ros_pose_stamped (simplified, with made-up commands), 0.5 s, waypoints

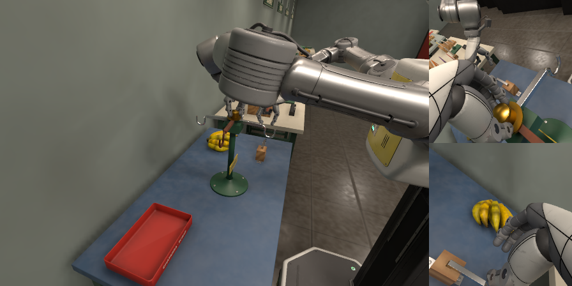R 491 -343 190, 0 0 -100, 100 -1 0, 36, tips 14 25 134, 26 77 135, 7 77 135, -10 43 71. L 582 -24 338, 0 1 -100, 43 90 1, 25, tips 15 -30 134, 26 -71 135, 6 -71 135, -11 -44 65. Base. Camera 387 704 616, 30 -82 -48, -93 -36 3
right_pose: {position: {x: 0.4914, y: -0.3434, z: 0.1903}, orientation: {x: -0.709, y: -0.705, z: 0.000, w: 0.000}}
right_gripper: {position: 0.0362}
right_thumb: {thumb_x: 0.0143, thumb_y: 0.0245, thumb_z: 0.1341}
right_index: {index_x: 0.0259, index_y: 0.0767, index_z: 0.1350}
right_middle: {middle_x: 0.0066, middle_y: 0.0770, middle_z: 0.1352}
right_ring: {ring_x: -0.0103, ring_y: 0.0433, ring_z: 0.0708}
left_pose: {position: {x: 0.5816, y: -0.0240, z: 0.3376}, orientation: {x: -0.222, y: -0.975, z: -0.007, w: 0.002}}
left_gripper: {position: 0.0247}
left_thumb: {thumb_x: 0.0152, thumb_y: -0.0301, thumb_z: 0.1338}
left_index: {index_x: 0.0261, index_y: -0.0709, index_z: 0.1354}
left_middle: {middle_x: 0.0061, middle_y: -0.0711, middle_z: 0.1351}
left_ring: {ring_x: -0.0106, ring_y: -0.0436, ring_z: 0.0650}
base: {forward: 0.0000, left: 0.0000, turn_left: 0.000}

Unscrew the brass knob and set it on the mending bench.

right_pose: {position: {x: 0.4912, y: -0.3439, z: 0.1902}, orientation: {x: -0.710, y: -0.705, z: 0.001, w: 0.000}}
right_gripper: {position: 0.0360}
right_thumb: {thumb_x: 0.0141, thumb_y: 0.0247, thumb_z: 0.1342}
right_index: {index_x: 0.0259, index_y: 0.0769, index_z: 0.1351}
right_middle: {middle_x: 0.0066, middle_y: 0.0772, middle_z: 0.1353}
right_ring: {ring_x: -0.0103, ring_y: 0.0433, ring_z: 0.0709}
left_pose: {position: {x: 0.5820, y: -0.0231, z: 0.3381}, orientation: {x: 0.211, y: -0.977, z: -0.003, w: 0.000}}
left_gripper: {position: 0.0097}
left_thumb: {thumb_x: 0.0172, thumb_y: -0.0522, thumb_z: 0.1268}
left_index: {index_x: 0.0240, index_y: -0.0591, index_z: 0.1322}
left_middle: {middle_x: 0.0059, middle_y: -0.0587, middle_z: 0.1304}
left_ring: {ring_x: -0.0106, ring_y: -0.0449, ring_z: 0.0609}
base: {forward: 0.0000, left: -0.0001, turn_left: 0.000}
